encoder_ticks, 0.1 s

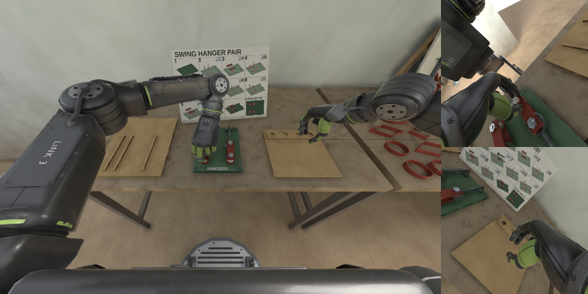R joints 122 77 -113 124 79 -63 36, 435 -288 119, -1 -1 -100, 97 25 -1, 24, tips 15 27 124, 24 66 125, 6 66 125, -10 40 66, -21 39 59. L joints 95 10 -100 71 125 -111 -134, 417 59 54, -4 1 -100, 96 -29 -4, 22, tips 15 -28 124, 24 -65 125, 6 -66 125, -10 -41 61, -22 -41 55. Torso joints 328. Base. Head 0 50. Camera 99 -2 463, 64 0 -77, 0 -100 0
3433,2921,768,3463,2950,1336,2463,24,15,27,124,24,66,125,6,66,125,-10,40,66,-21,39,59,3125,2164,912,2856,3469,782,529,22,15,-28,124,24,-65,125,6,-66,125,-10,-41,61,-22,-41,55,328,0,0,2048,2047,2616

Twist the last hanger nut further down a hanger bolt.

3431,2921,766,3464,2947,1338,2465,24,15,27,124,24,66,125,7,67,125,-10,41,66,-22,39,59,3123,2194,915,2863,3505,824,618,23,14,-29,124,24,-66,125,6,-66,126,-10,-41,63,-21,-39,59,330,0,0,2048,2047,2616
